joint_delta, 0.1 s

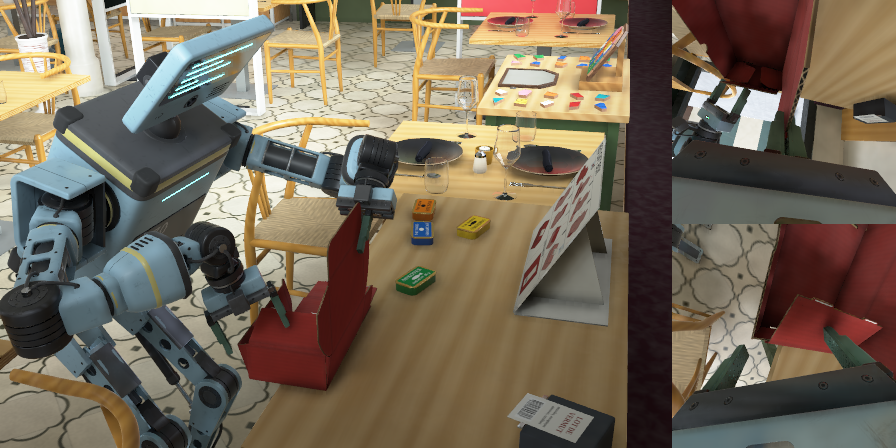R joints 111 60 -75 127 81 -81 115, 465 -217 880, 24 21 -95, 72 62 32, 105. L joints 101 21 -48 90 87 -76 -23, 580 -8 986, 12 -76 -64, 99 15 1, 2. Torso joints 333. Base. Camera 1196 -1307 1692, -41 81 -42, 90 44 -4

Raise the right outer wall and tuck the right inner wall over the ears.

R501445483467496463531501 L497499499496502499496498 B500500500
